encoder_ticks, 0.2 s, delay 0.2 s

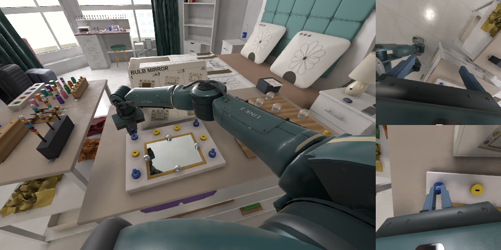R joints 84 2 -99 48 -97 68 41, 627 -14 875, 23 5 -97, 13 -99 -2, 13. L joints 135 80 -111 128 111 -103 144, 311 322 1086, 1 0 -100, 100 7 1, 110. Torso joints 394. Base. Head -26 42. Camera 104 -37 1328, 67 -33 -67, -44 -90 0
3002,2075,924,2592,950,2817,2511,13,3586,2954,785,3505,3308,873,3681,110,394,0,0,2048,1751,2526

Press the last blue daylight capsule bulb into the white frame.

2984,2067,919,2571,943,2799,2503,0,3586,2953,785,3504,3308,873,3681,110,394,0,0,2048,1751,2526
